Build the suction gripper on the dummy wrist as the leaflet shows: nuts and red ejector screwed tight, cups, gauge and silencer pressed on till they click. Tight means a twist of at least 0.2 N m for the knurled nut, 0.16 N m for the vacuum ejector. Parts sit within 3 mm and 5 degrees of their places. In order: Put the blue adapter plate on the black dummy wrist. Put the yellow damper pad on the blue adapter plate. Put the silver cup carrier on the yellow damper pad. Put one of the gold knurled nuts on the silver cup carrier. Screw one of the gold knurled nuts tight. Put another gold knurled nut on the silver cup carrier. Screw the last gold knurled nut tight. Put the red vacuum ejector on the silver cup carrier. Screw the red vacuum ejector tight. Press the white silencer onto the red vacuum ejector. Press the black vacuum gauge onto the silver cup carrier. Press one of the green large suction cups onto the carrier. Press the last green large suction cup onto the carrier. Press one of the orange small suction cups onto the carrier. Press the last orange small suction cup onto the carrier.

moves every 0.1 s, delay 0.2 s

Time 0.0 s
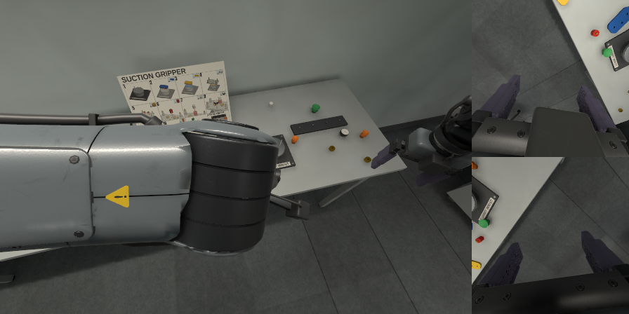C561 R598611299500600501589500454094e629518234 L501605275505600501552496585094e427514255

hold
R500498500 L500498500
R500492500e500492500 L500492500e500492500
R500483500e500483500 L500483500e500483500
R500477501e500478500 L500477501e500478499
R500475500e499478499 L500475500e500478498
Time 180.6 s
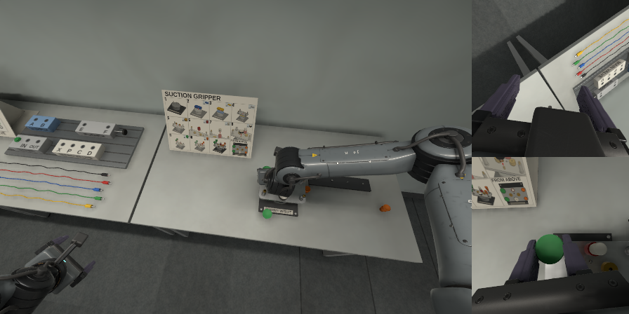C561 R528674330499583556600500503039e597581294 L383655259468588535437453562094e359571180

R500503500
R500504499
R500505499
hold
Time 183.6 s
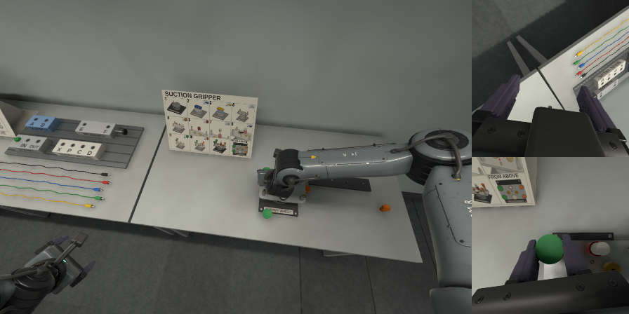C561 R528677330499583556600499503038e597583294 L383654259468588535437453562094e359571180

R500498500
hold
hold
hold
hold
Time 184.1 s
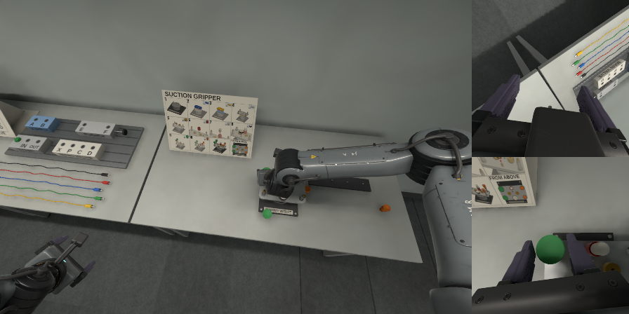C561 R528676330499583556600500503051e597582294 L383655259468588535437453562094e359571180

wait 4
R501497490
R501493481500500500505
R501490476
R501491473501500501500
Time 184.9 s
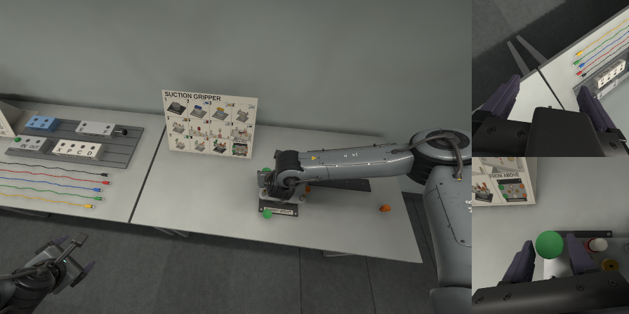C561 R529675327499583556600500503051e597582294 L383654259468588535437453562094e359571180

R501500466505502503500e491508501
R502512458508505504500e477521503
R499524454505506504500e458524508
R498533454499507503500e438516511
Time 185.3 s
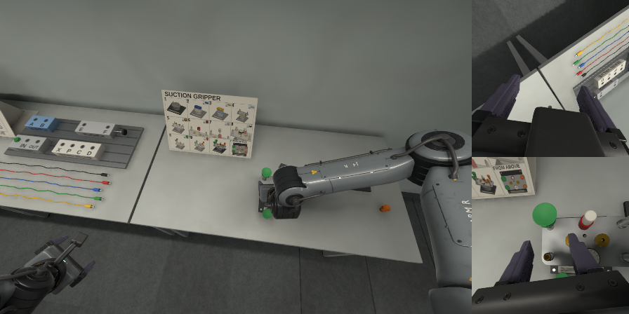C561 R529674311498579561600503500056e593586295 L383654259468588535437453562094e359571180

R501540459494508499500e437511511
R503543465490508496500e458515503
R504537478490505496500e486515497
R503527492493503497500e505513496
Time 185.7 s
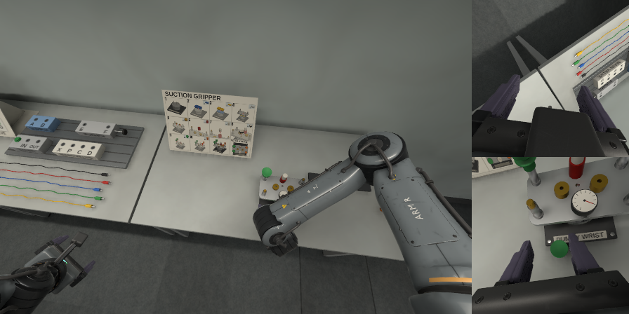C561 R529689295502582557599504490056e575591299 L383654259468588535437453562094e359571181

R502515500e509509497
R500507500
R500503500499500500500
hold
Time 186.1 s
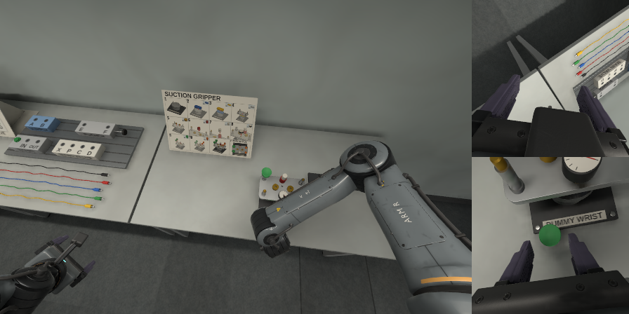C561 R530699291507586550599500486056e573598297 L383654259468588535437453562094e359571180

hold
hold
R501507504
R502515509
